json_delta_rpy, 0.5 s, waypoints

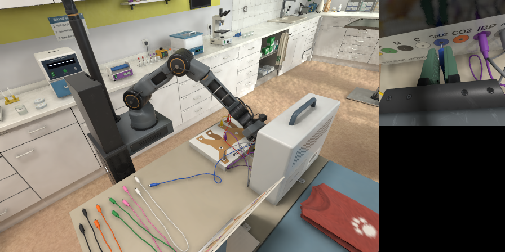R 340 -589 116, -1 -85 -53, -100 1 0, 11. Base. Camera -299 -886 699, 49 65 -58, 75 -65 -8

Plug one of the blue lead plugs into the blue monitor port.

{"arm": {"position": {"x": -0.7, "y": -10.0, "z": 0.0}, "rotation": {"roll": 0.0, "pitch": 0.0, "yaw": -0.2}, "grip": 0.00}, "base": {"forward": 0.1, "left": 0.0, "turn_left": 0.0}}
